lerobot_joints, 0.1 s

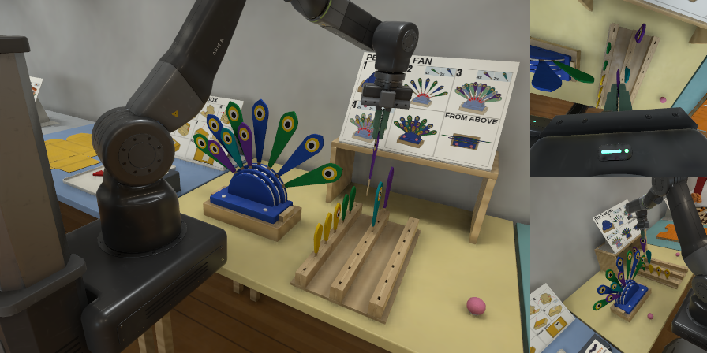R joints 25 44 65 2 72 -46, 566 -302 312, 1 3 -100, 34 -94 -3, 3. Torso joints 536. Base. Camera -319 -504 557, 79 47 -40, 53 -85 3
{"j1.pos": 25.2, "j2.pos": 43.8, "j3.pos": 65.0, "j4.pos": 1.9, "j5.pos": 71.5, "j6.pos": -45.9, "grip.pos": 2, "t1.pos": 536.0, "forward.pos": 0.0, "left.pos": 0.0, "turn_left.pos": 0.0}

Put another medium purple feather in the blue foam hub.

{"j1.pos": 25.8, "j2.pos": 36.6, "j3.pos": 73.2, "j4.pos": 3.5, "j5.pos": 71.5, "j6.pos": -60.8, "grip.pos": 0, "t1.pos": 536.0, "forward.pos": 0.0, "left.pos": 0.1, "turn_left.pos": 0.0}
